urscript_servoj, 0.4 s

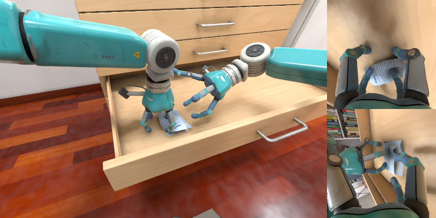R joints 28 51 -18 100 106 -59 144, 455 -212 352, 6 86 -50, -72 -31 -62, 126, tips 0 -102 102, 42 0 124, 0 41 125, -101 0 104. L joints 93 -1 -81 60 -119 77 109, 459 -122 300, 6 0 -100, 91 41 6, 60, tips 0 36 123, 36 0 123, 0 -37 122, -36 0 124. Torso joints 18. Camera 163 -29 607, 72 -27 -64, -34 -94 0
servoj([0.4807, 0.8979, -0.3144, 1.7469, 1.8448, -1.0361, 2.5218]) # right
rq_move(0) # right
set_thumb([0.000, -0.102, 0.102]) # right
set_index([0.042, 0.000, 0.124]) # right
set_middle([0.000, 0.041, 0.125]) # right
set_ring([-0.101, 0.000, 0.104]) # right
servoj([1.6227, -0.0161, -1.4175, 1.0506, -2.0709, 1.3359, 1.8989]) # left
rq_move(134) # left
set_thumb([0.000, 0.036, 0.123]) # left
set_index([0.036, 0.000, 0.123]) # left
set_middle([0.000, -0.037, 0.122]) # left
set_ring([-0.036, 0.000, 0.124]) # left
set_torso([0.018])

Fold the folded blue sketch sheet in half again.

servoj([0.4965, 0.8854, -0.3344, 1.7578, 1.8208, -1.0197, 2.5497]) # right
set_thumb([0.000, -0.103, 0.102]) # right
set_index([0.049, 0.000, 0.123]) # right
set_middle([0.000, 0.049, 0.124]) # right
set_ring([-0.101, 0.000, 0.103]) # right
servoj([1.6214, -0.0213, -1.4207, 1.0392, -2.0701, 1.3361, 1.8941]) # left
rq_move(136) # left
set_thumb([0.000, 0.036, 0.124]) # left
set_index([0.037, 0.000, 0.123]) # left
set_middle([0.000, -0.036, 0.123]) # left
set_ring([-0.039, 0.000, 0.124]) # left
